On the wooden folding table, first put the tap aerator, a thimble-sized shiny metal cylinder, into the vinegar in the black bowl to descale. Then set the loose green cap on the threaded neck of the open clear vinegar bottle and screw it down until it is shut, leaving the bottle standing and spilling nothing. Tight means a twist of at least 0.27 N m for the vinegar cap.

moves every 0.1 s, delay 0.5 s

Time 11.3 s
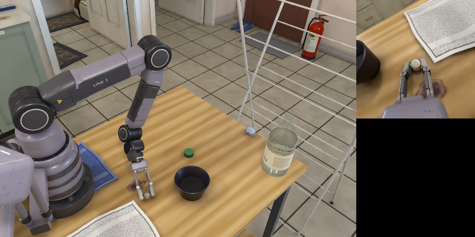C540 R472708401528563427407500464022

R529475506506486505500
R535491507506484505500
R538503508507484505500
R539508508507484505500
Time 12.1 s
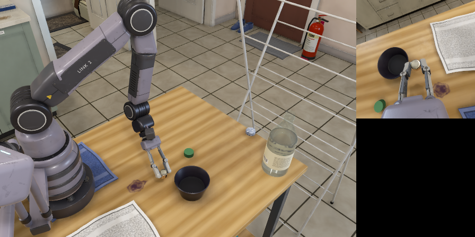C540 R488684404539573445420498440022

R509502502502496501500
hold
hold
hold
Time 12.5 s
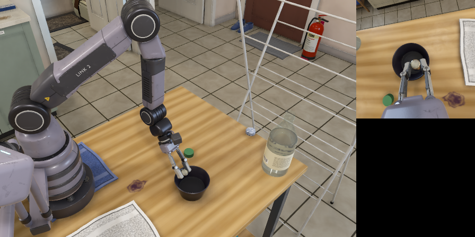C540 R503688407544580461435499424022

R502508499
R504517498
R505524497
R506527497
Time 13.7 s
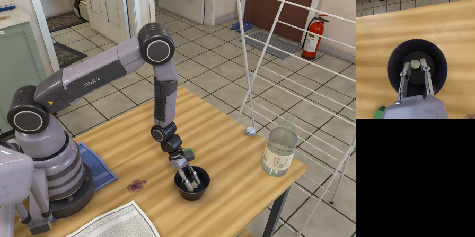C540 R509703406545582465439500421022

R500500500500500500511
hold
hold
hold
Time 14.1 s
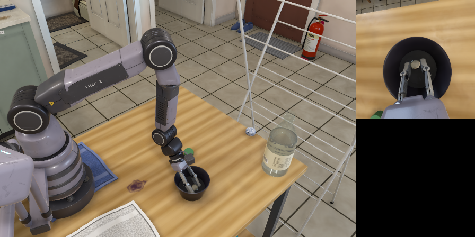C540 R510705406545582465439500421022

hold
hold
hold
hold
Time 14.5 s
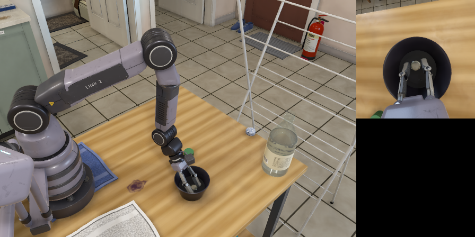C540 R510705406545582465439500421031

R499490501
R498477501
R497465502
R497457503
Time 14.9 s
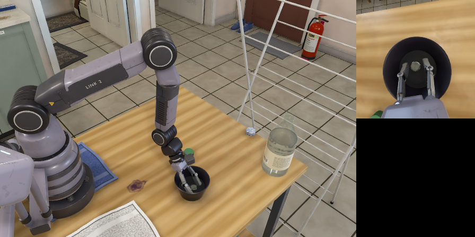C540 R510705406545582465439500421034

R499453504500499500500
R505453506500498499526
R517457511499496497500
R528462515498493495500
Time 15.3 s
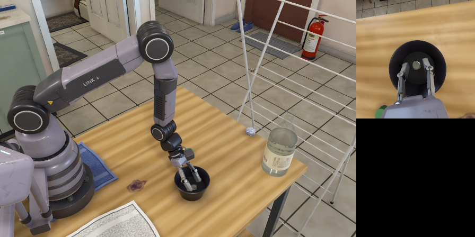C540 R509699406545582465439500421034

R538469518498491494500
R544474520498490493500
R546477521497490493500
R546477521497490493500
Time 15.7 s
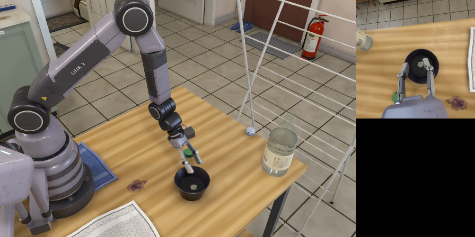C540 R510679409547581466440501420035

R546477521497489492500
R546477521497489492500
R546477521496490492500
R545477520496491491500
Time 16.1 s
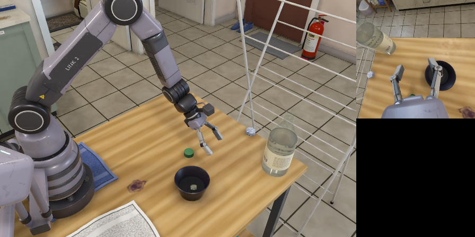C540 R527666416559575470452503412060

R543479518496491492500
R539482516497492493500
R532490509498495495500
R523498502499498497500
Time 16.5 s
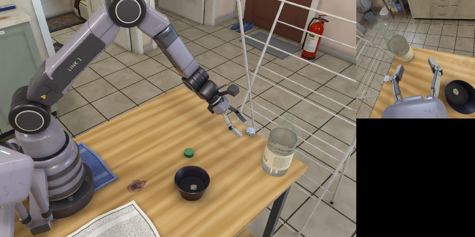C540 R547656425571567477466503406060

R512501500
R504501500
hold
hold
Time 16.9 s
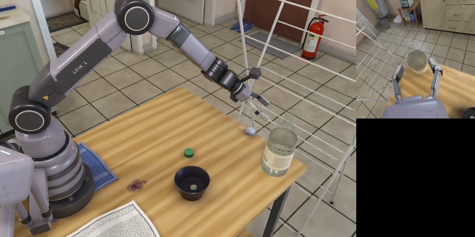C540 R565647432580557482478500402060

R510504498
R520507496500500500490
R522509495
R520509496
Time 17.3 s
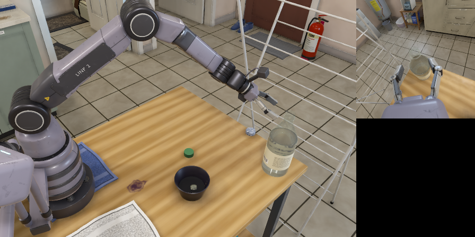C540 R569647432581556482479500402060

R518510496
R514509497
R508505498
hold
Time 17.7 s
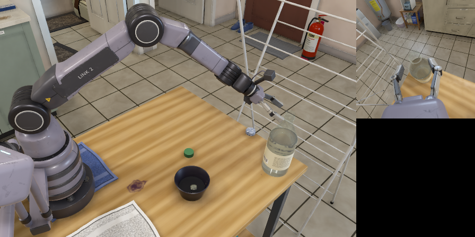C540 R575649431581556482479500402056

hold
R500500501500500500460
R500500501500500500460
R500500500500500500460
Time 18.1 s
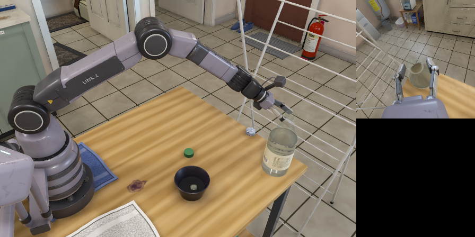C540 R581653430581556482479500402050

R500500500500500500460
R500500500500500500466
hold
hold
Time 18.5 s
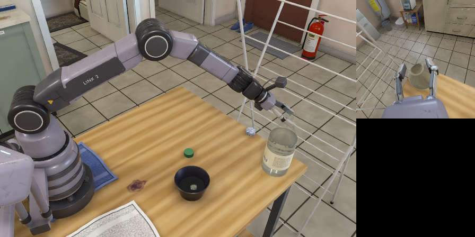C540 R582653430581556482479500402045

hold
R499494500
R498489500
R492487499
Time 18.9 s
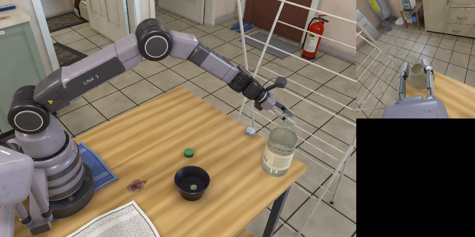C540 R582653430581556482479500402030

R486490498
R480493498
R478494497
R477496497
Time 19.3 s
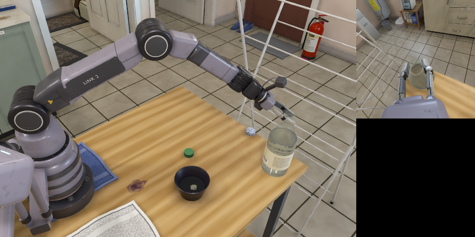C540 R581653429581556482479500402030

R477497496
R477497497
R478498496
R480499497
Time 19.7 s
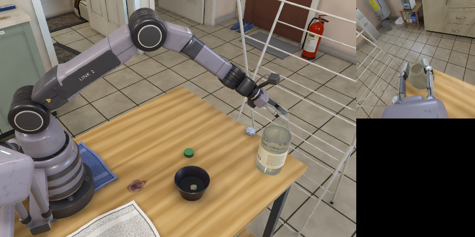C540 R575650429581556482479500402030

R482499497
R487500498
R493503499
R497505500
